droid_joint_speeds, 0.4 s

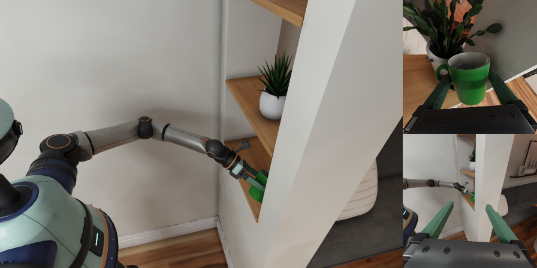R joints 32 57 18 90 -55 90 -37, 436 -342 342, 40 90 -16, 90 -42 -11, 80. L joints 74 33 -80 73 72 -27 -144, 694 99 108, 70 -51 -50, -30 -85 44, 78. Torso joints 435. Camera 384 -363 800, 14 75 -65, 98 -21 -4

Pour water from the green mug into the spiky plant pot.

[0.00, 0.00, 0.00, 0.00, 0.00, 0.00, 0.00, 0.00, 0.12, -0.25, 0.18, -0.57, 0.81, -0.50, -0.50, 0.31, 0.000]
